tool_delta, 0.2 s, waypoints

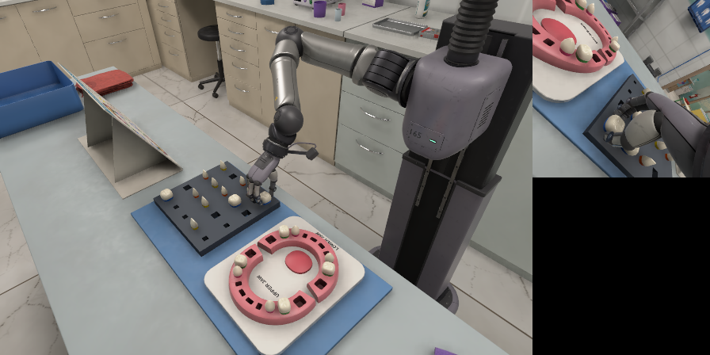R -34 597 644, 0 100 -1, -77 0 -64, 26, tips 13 18 105, 20 57 105, 6 57 106, -9 34 55. Base. Camera 645, -3 64 77, 100 5 0

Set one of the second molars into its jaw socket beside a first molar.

R504502471500500500484t500513497i499496499m499495498r500500498 B500500500
